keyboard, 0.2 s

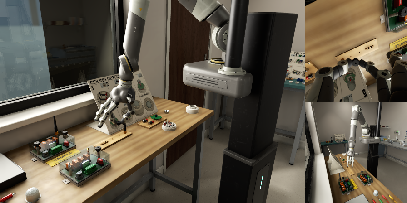R -157 441 1007, -20 98 2, -88 -17 -44, 17, tips 0 -22 175, 30 96 176, 0 17 178, -30 97 175. Base. Camera 550, 0 32 95, 100 -1 0

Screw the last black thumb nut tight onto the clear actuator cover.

> d3 r13 s19 i2 q9 j4 x15 ring 0 -2 0
